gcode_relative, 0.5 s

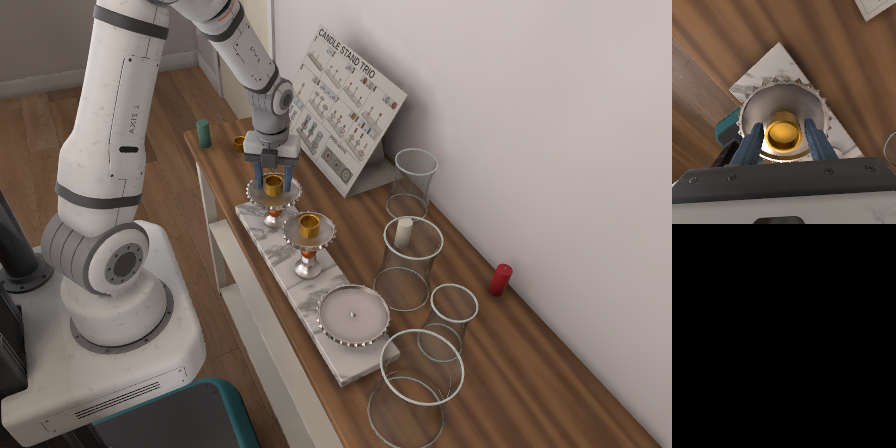R 417 212 139, 0 0 -100, 85 -53 0, 50. Base. Camera 117 -595 865, 36 62 -70, 89 -45 6

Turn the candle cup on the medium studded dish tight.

G91 G1 X0.0 Y-0.1 Z-0.1 A-0.1 B0.0 C58.9 S50.4
